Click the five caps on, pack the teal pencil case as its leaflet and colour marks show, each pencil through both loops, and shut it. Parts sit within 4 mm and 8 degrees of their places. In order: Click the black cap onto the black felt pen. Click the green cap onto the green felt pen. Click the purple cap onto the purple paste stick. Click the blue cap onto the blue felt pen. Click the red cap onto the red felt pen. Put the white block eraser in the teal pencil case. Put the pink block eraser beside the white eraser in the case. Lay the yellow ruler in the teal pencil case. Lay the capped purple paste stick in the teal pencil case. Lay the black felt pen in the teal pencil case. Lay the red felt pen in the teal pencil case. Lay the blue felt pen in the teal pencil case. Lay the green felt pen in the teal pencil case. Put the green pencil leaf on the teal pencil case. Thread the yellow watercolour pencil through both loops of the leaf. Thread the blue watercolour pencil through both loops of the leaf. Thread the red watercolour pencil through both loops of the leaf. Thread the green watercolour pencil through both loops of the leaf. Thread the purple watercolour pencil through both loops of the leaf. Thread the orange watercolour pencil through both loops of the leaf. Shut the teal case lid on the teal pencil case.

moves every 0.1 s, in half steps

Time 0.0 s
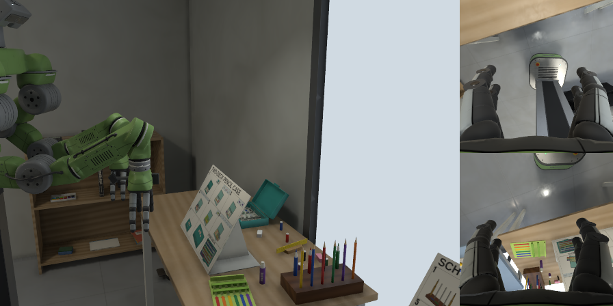C514 R437624534500600500491500600126t518426647i518574647m482574647r482426647e365589530 L399633620500600500509500400126t518574647i518426647m482426647r482574647e327596627

R498498500 L498500500t500499500i500501500m500501500r500499500
Rt500506500i500494500m500494500r500506500 L513496506500498498500t500494500i500506500m500506500r500494500
Rt500512500i500489500m500489500r500511500 L534492515501494496500t500488500i500512500m500512500r500488500
Rt500511500i500489500m500489500r500511500 L563486528501488492500t500489500i500511500m500511500r500488500
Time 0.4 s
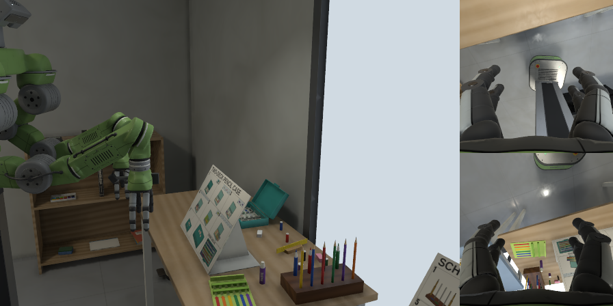C514 R437623533500600500491500600114t518435647i518565647m482565647r482435647e365588530 L404632622501600500511500401114t518565647i518435647m482435647r482565647e329596627

Rt500509499i500490499m500490499r500510499 L583482541501484490500t500491500i500511500m500511500r500489500
Rt500506500i500489500m500489500r500511500 L593478552500480488500t500494500i500511500m500511500r500489500
Rt500505500i500489500m500489500r500511500 L592476560500478486500t500495500i500511500m500511500r500489500
Rt500505500i500488500m500488500r500512500 L583474569502478484500t500495500i500511500m500511500r500489500
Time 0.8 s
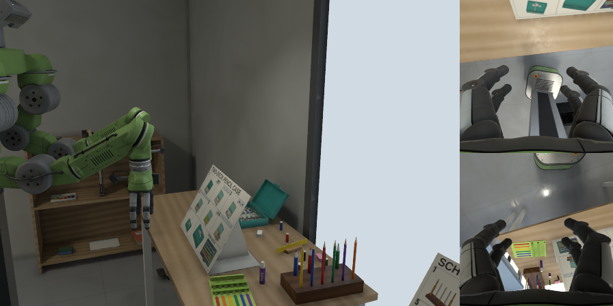C514 R437623533500600500491500600092t518444647i518552647m482552647r482448647e365588530 L423628633509600501525499403092t518556647i518448647m482448647r482551647e345596628

Rt500507500i500489500m500489500r500511500 L573470580505478482500t500493500i500511500m500511500r500489500
Rt500508500i500489500m500489500r500511500 L559466590505476482500t500492500i500511500m500511500r500489500
Rt500508500i500488500m500488500r500512500 L544464598505472481500t500491500i500511500m500511500r500488500e535496525
Rt500509500i500488500m500488500r500512500 L531462602505472481500t500491500i500512500m500512500r500488500
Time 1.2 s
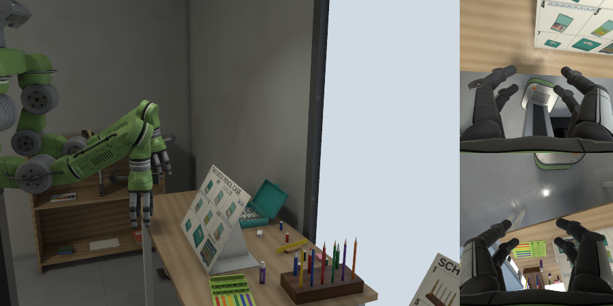C514 R437623534500600500491500600069t518453647i518538647m482538647r482462647e365588530 L435622652519598506542497409069t518546647i518461647m482461647r482538647e355596632

Rt500509500i500488500m500488500r500512500 L523462605505472481500t500491500i500512500m500512500r500488500
Rt500509500i500488500m500488500r500512500 L515460605507472481500t500492500i500512500m500512500r500488500
Rt500511500i500488500m500488500r500512500 L508458606509472481500t500489500i500513500m500513500r500488500
Rt500512500i500494500m500494500r500506500 L502456606509472483500t500488500i500506500m500506500r500494500
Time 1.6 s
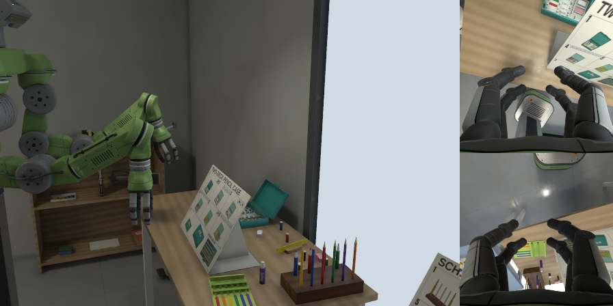C514 R437623534500600500491500600042t518466647i518524647m482524647r482476647e365588530 L438614674529595515558495419042t518534647i518476647m482476647r482524647e359595639

Rt500512500i500495500m500495500r500505500 L496456605507472483500t500488500i500505500m500505500r500495500
Rt500509500i500499500m500499500r500501500 L491456604509474483500t500494499i500502499m500502499r500498499
Rt500506498i500487496m500487496r500513496 L485454603509474483500t500493498i500513496m500513496r500487496
Rt500502500i500498500m500498500r500502500 L481454602508474485500t500497500i500501500m500501500r500499500
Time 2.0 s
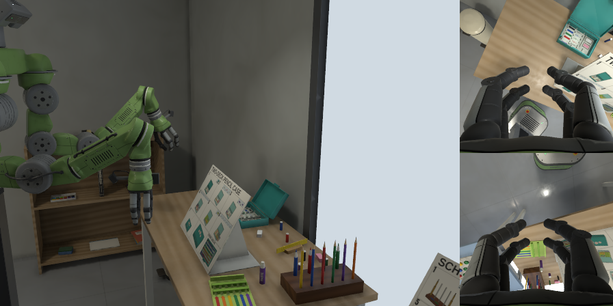C514 R437623534500600500491500600024t518477646i518517645m482517645r482483645e365588530 L436605695536590525571491431024t518523646i518484645m482484645r482516645e361594646

Rt500504499i500496499m500496499r500504499 L475454599510476485500t500497499i500503499m500503499r500497499
Rt500510498i500490497m500490497r500510497 L471454599510476485500t500491498i500510497m500510497r500490497
Rt500500501i500502500m500502500r500498500 L465452596510476485500t500500501i500499500m500499500r500502500
Rt500498502i500506502m500506502r500494502 L460450593510476485500t500497499i500504499m500504499r500497499
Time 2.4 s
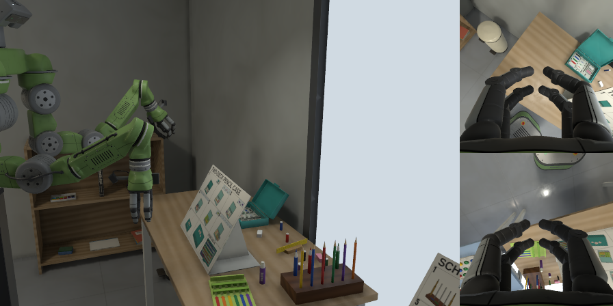C514 R437623534500600500491500600016t518481646i518514645m482514645r482486645e365588530 L431595716539584536581487443017t518519646i518487644m482487644r482513644e361592654

Rt500496502 L454448588510476485500t500503502i500491503m500491503r500509503
L443446581512474486500t500501501
L431448571512476486500
L419446557512476486500
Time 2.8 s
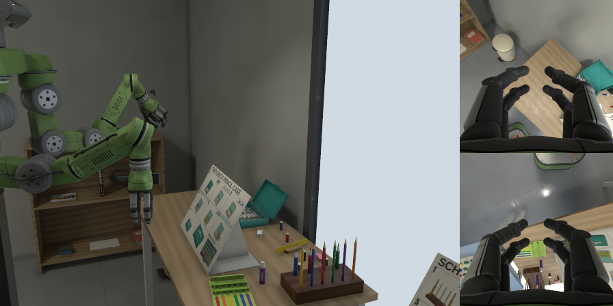C514 R437623534500600500491500600025t518479647i518520647m482520647r482480647e365588530 L419585733540577549588482456025t518520647i518480647m482480647r482520647e358591661

L409446541512476488500
L405446528512476488500
L405448516512478490500
L420456506509482491500
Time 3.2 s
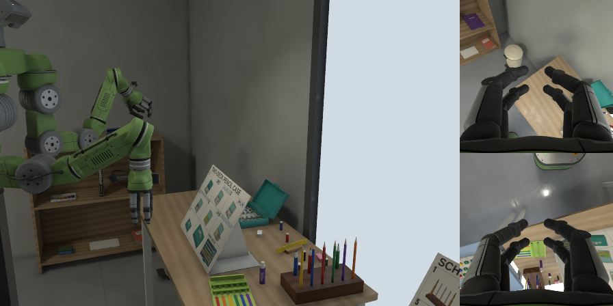C514 R437623534500600500491500600025t518479647i518520647m482520647r482480647e365588530 L400574739538569561592477469025t518521647i518480647m482480647r482520647e351592661

L441468501507488495500
L466480499503492496500
hold
hold
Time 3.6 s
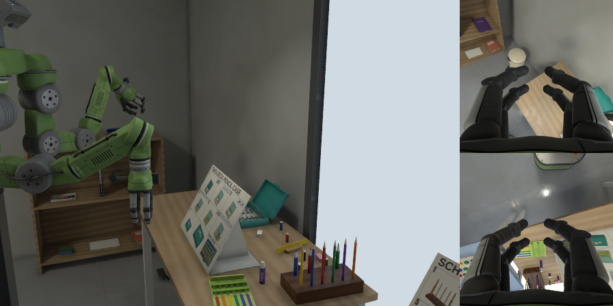C514 R437623534500600500491500600025t518479647i518520647m482520647r482480647e365588530 L394571739537567564593475473025t518521647i518480647m482480647r482520647e348592661

hold
hold
L496498497
R494498497 L494496497
L495496495
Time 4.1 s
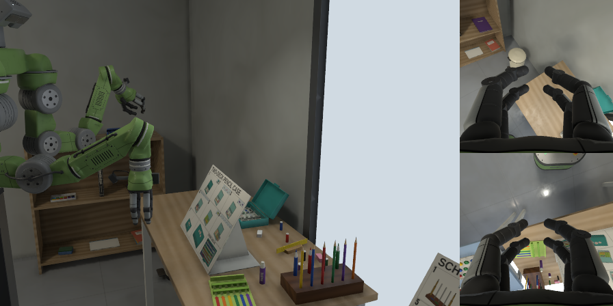C514 R437623534500600500491500600025t518479647i518520647m482520647r482480647e365588530 L394571739537567564593475473025t518521647i518480647m482480647r482520647e348592661

hold
hold
hold
R498494498 L498494500
R498482498e502484500 L498482500e502484500
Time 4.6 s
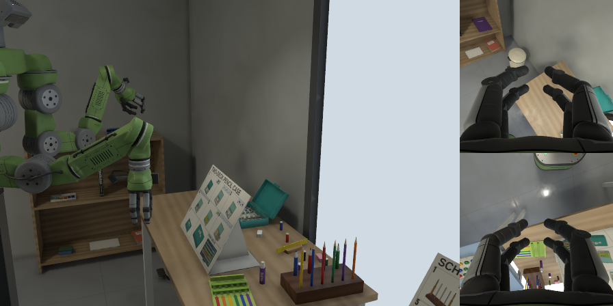C514 R437623534500600500491500600025t518479647i518520647m482520647r482480647e365588530 L394570739537567564593475473025t518521647i518480647m482480647r482520647e348591661

R498466498e502468500 L496464497e502468500
R498450498e502454500 L496448497e502456502
R496444497e502446500 L496442497e504450503
R496448497e500448500 L498446498e502450500
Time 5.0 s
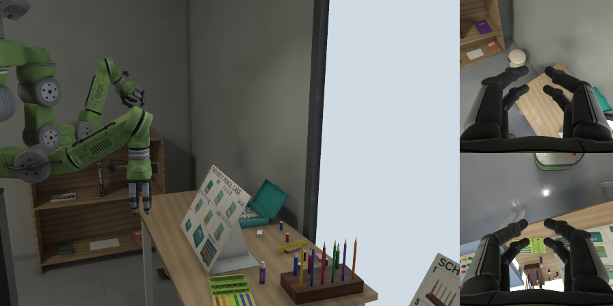C514 R437614533500600500491500600025t518479647i518520647m482520647r482480647e365579530 L394561739537567564593475473025t518521647i518480647m482480647r482520647e348583662

R498454498e500454500 L498452498e500454498
R498456498e502456500 L498456498e500458498
R498456498e502458500 L498456498e500458498
R498456498e502458500 L498454498e500458498
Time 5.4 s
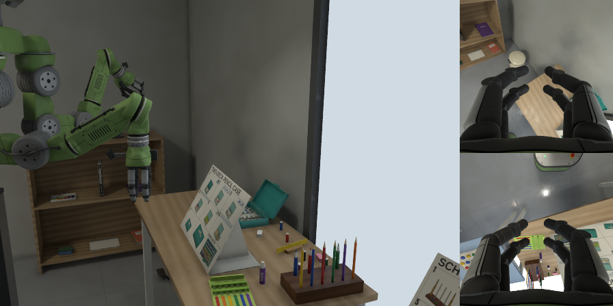C514 R437605533500600500491500600025t518479647i518520647m482520647r482480647e365570530 L394552739537567564593475473025t518521647i518480647m482480647r482520647e348573662

R498462500e502462500 L496462497e498462498
R498476500e500474500 L496474497e497474493
Le499488494
L498496498
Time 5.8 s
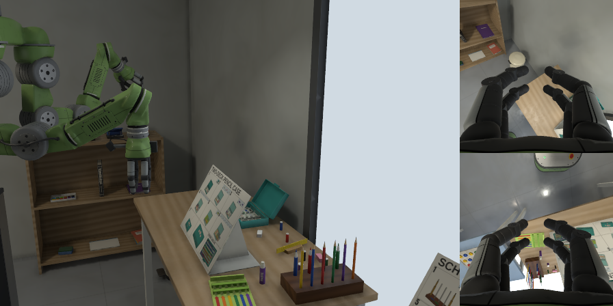C514 R437600534500600500491500600025t518479647i518520647m482520647r482480647e365565530 L393547739537567564593475473025t518521647i518480647m482480647r482520647e348568661

R498498498
hold
hold
B501500500
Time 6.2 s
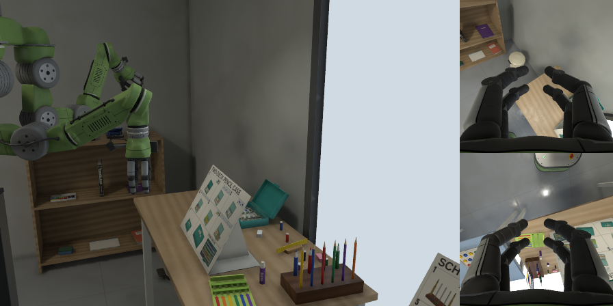C514 R437600534500600500491500600025t518479647i518520647m482520647r482480647e365565530 L394547739537567564593475473025t518521647i518480647m482480647r482520647e348568661

B505498502
B512496504
B519494506
B525492508
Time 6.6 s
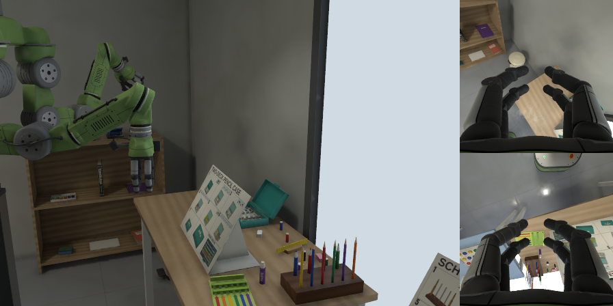C514 R440599534500600500490500600025t518479647i518520647m482520647r482480647e369565529 L395547739536567565593475474025t518521647i518480647m482480647r482520647e351568660

B531490510
B537489512
B542488514
B547486516
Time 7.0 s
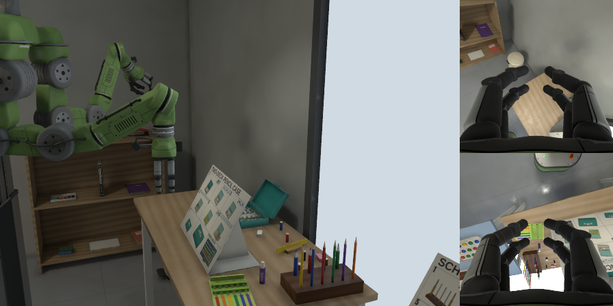C514 R457600535500600500487500599025t518479647i518520647m482520647r482480647e386565528 L406547738534567566594475477025t518521647i518480647m482480647r482520647e363568658

B551484517
B554483518
B557483519
B560482520
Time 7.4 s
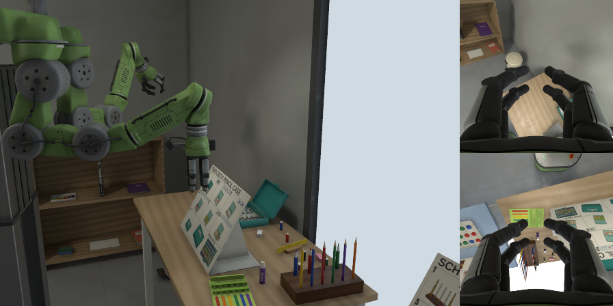C514 R481600538500600500482500598025t518479647i518520647m482520647r482480647e410565527 L419547738531567567595475481025t518521647i518480647m482480647r482520647e381568656

B562482520
B563481521
B563481521
B563481521
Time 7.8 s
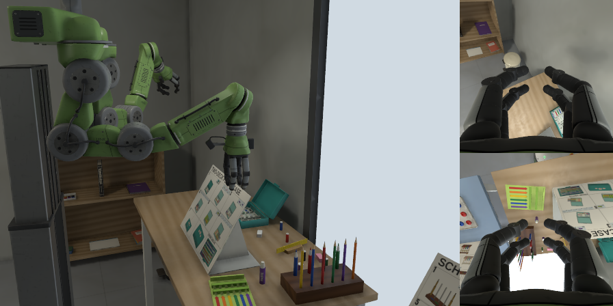C514 R510600543500600500476500597025t518479647i518520647m482520647r482480647e439564528 L436547739526567569596475487025t518521647i518480647m482480647r482520647e403568655

B562482520
B560482520
B557483519
B554483518
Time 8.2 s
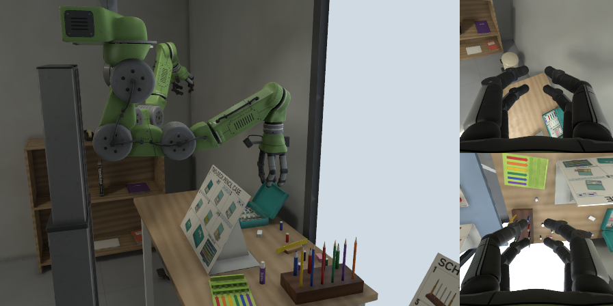C514 R537600549500600500471500596025t518479647i518520647m482520647r482480647e467564530 L452547741522567570597476493025t518521647i518480647m482480647r482520647e423568655

B550485517
B547486516
B542487514
B536488512
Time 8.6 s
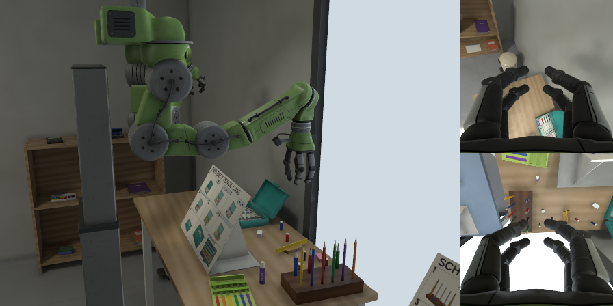C514 R558600555500600500467500594025t518479647i518520647m482520647r482480647e488564533 L464547743519567571597475497025t518521647i518480647m482480647r482520647e439568656

B530491510
B525493508
B519494506
B512496504
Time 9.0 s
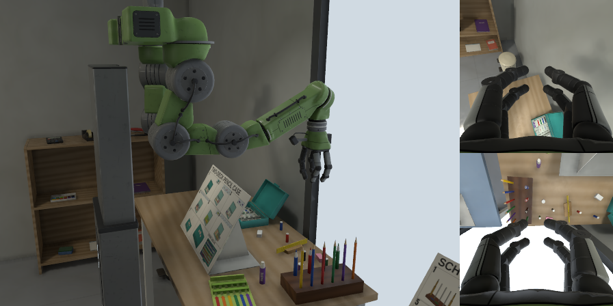C514 R569600559500600500464500593025t518479647i518520647m482520647r482480647e500564535 L471547744517567572597476499025t518521647i518480647m482480647r482520647e448568656

hold
hold
hold
hold
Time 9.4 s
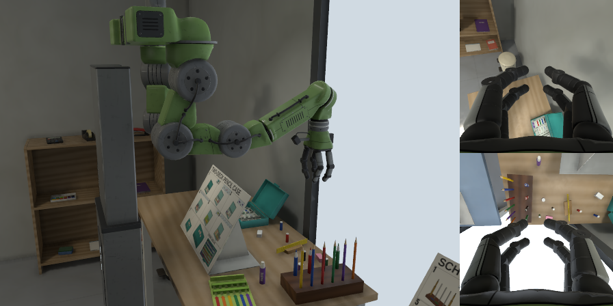C514 R570599559500600500464500593025t518479647i518520647m482520647r482480647e502564535 L471547744517567572597475500025t518521647i518480647m482480647r482520647e449568657

hold
hold
hold
hold
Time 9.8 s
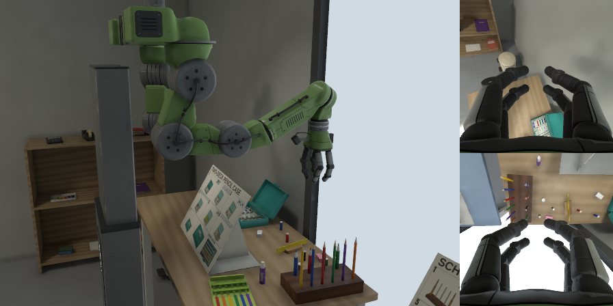C514 R570600559500600500464500593025t518479647i518520647m482520647r482480647e502564536 L472547745517567572597476500025t518521647i518480647m482480647r482520647e450568657

hold
hold
R498512499499492502500
R501528503497484503500
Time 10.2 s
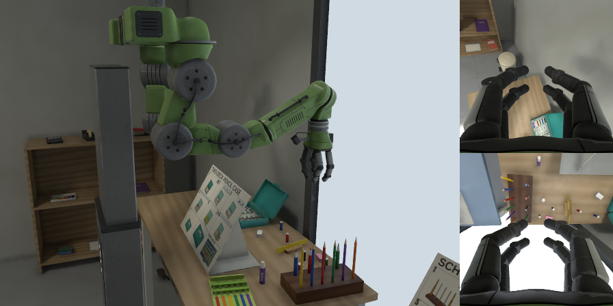C514 R570600559500600500462500593025t518479647i518520647m482520647r482480647e502565536 L471547744517567572597475500025t518521647i518480647m482480647r482520647e449568657

R506548507494476504500
R506560511494470504500
R507566514494466504500
R506566516494464504500e508524512
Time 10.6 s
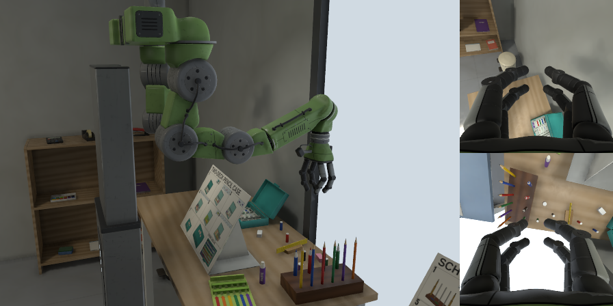C514 R571612562497600495445502583025t518479647i518520647m482520647r482480647e504570538 L472547745517567572597475500025t518521647i518480647m482480647r482520647e449568657

R505566518495464502500e506518511
R504566520497464503500
R503570521499464502500
R504572526500464500500
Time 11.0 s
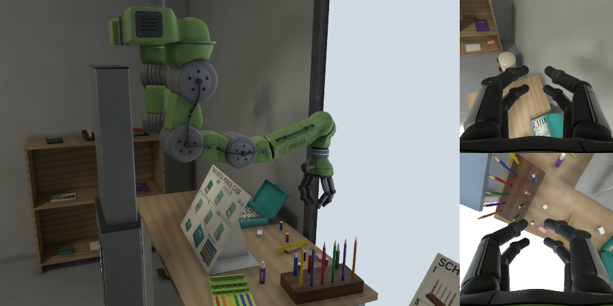C514 R573626566495599491425503566025t518479647i518520647m482520647r482480647e506575540 L471547744517567572597475500025t518521647i518480647m482480647r482520647e449568657

R502574529503464499500
R500574533504462500500
R498576534504464500500
R496576538505464498500
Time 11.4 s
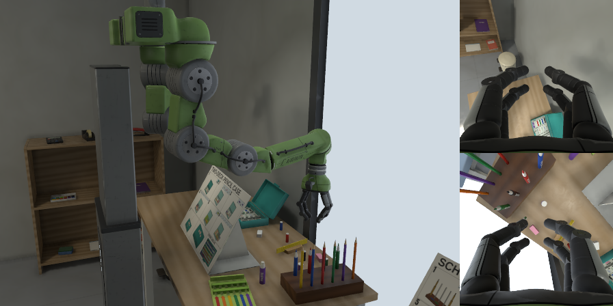C514 R573642573497600491411501545025t518479647i518520647m482520647r482480647e507581543 L472547744517567572597475500025t518521647i518480647m482480647r482520647e449568657

R492578541507464499500
R491580544510464498500
R486580544512466499500
R484574543512470497500
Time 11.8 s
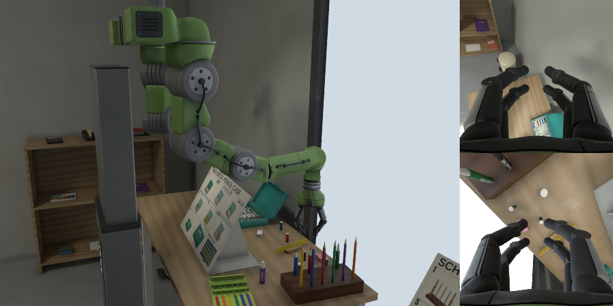C514 R571658582498600495402499521025t518479647i518520647m482520647r482480647e507586546 L472547745517567572597475500025t518521647i518480647m482480647r482520647e449568657

R486556535510476498500
R487538523508484497500
R493518510
hold
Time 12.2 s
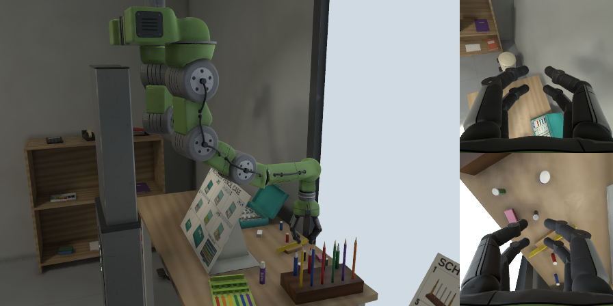C514 R569667588499600499400500509025t518479647i518520647m482520647r482480647e506589547 L472547745517567572597475500025t518521647i518480647m482480647r482520647e449568657

hold
hold
hold
hold
hold
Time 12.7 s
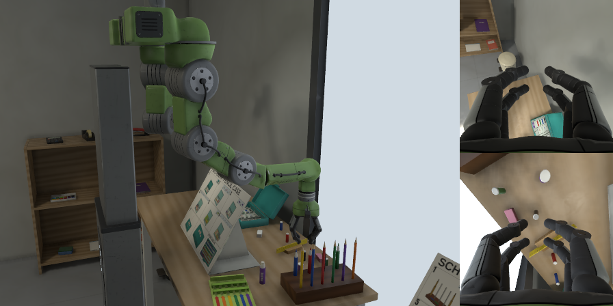C514 R569667588500600500400500509025t518479647i518520647m482520647r482480647e506589546 L472547745517567572597475500025t518521647i518480647m482480647r482520647e449568657

R498526499
R500550500500498500500
R498558499
R501546498
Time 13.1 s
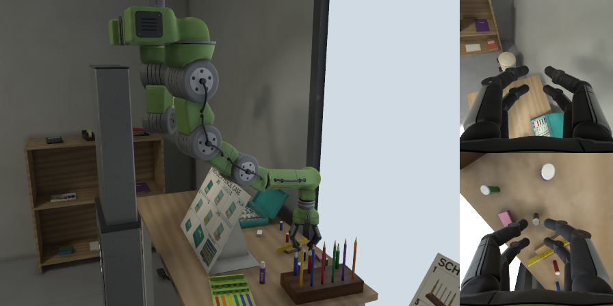C514 R569676588499600500400500509025t518479647i518520647m482520647r482480647e508590548 L472547745517567572597475500025t518521647i518480647m482480647r482520647e449568657

R499528497
R499508497
hold
hold
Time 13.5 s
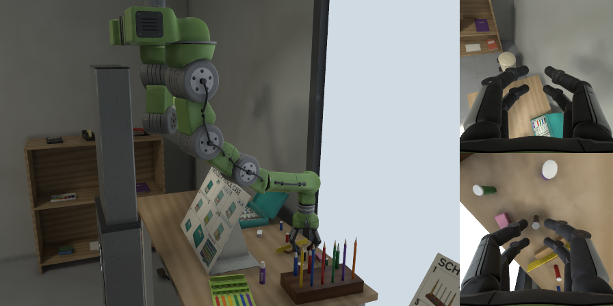C514 R569678588500600500400500509025t518479647i518520647m482520647r482480647e508590548 L472547744517567572597475500025t518521647i518480647m482480647r482520647e449568657

hold
hold
hold
hold
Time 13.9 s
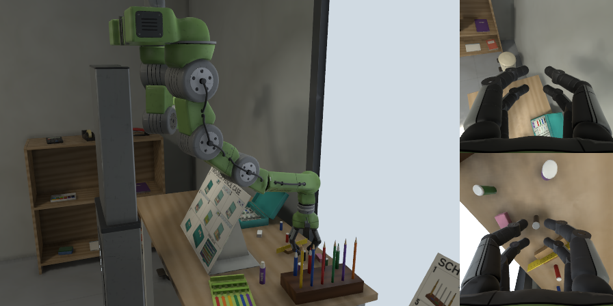C514 R570678588500600500400500509025t518479647i518520647m482520647r482480647e508590548 L472547745517567572597475500025t518521647i518480647m482480647r482520647e449568657

Rt500504500i500496500m500496500r500504500
Rt500506500i500494500m500494500r500506500
Rt500506500
Rt500506500i500494500m500494500r500506500
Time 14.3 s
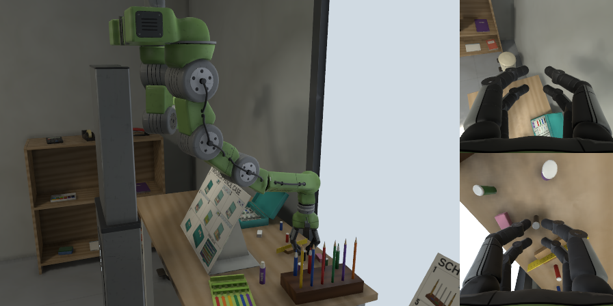C514 R569678588500600500400500509014t518485647i518515647m482515647r482485647e508590548 L472547744517567572597475500025t518521647i518480647m482480647r482520647e449568657

Rt500506500i500494500m500494500r500506500
Rt500506500i500494500m500494500r500506500
Rt500501499i500499499m500494499r500506499
Rm500494500r500506500
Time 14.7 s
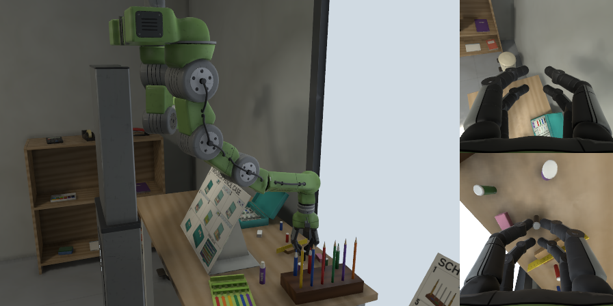C514 R570678588500600500400500509010t518488647i518513648m482508647r482492647e508590548 L472547745517567572597475500025t518521647i518480647m482480647r482520647e449568657

Rt500506498i500493498m500497499r500503499
Rt500510497i500487496m500492496r500508496
Rt500513495i500482493m500487493r500513493
Rt500513494i500481491m500487493r500513493
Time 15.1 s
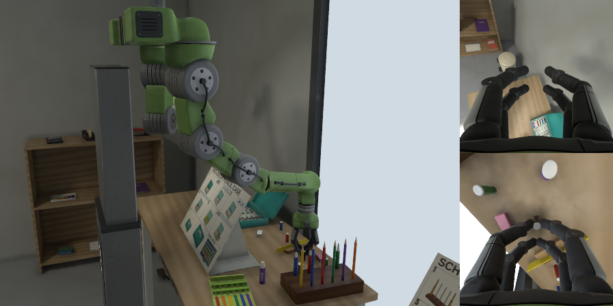C514 R569678588500600500400500509006t518490647i518512647m482506646r482494646e508590548 L472547745517567572597475500025t518521647i518480647m482480647r482520647e449568657

Rt500509496i500486494m500492496r500508496
Rt500506497i500490496m500496498r500504498
hold
hold
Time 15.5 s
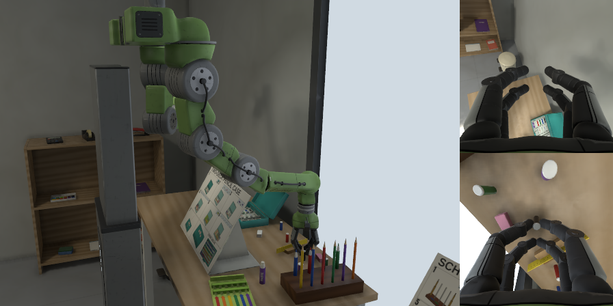C514 R569678588500600500400500509007t518489647i518512647m482506646r482494646e508590548 L472547745517567572597475500025t518521647i518480647m482480647r482520647e449568657

R499474497t500507498
R501448494
R509422480t500508497
R515410463t500509496i500488495m500493497r500507497
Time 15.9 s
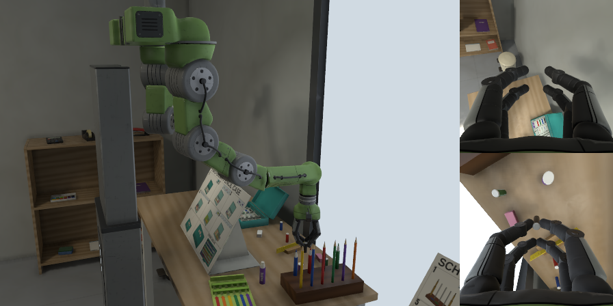C514 R571667586500600500400500509007t518489647i518512647m482506646r482494646e506590546 L472547745517567572597475500025t518521647i518480647m482480647r482520647e449568657

R522406442t500510496i500486495m500492496r500508496
R524414428497498501500t500511496i500485494m500490496r500510496
R525422417t500512495i500483493m500489495r500511495
R524426414i500482492m500488494r500512494
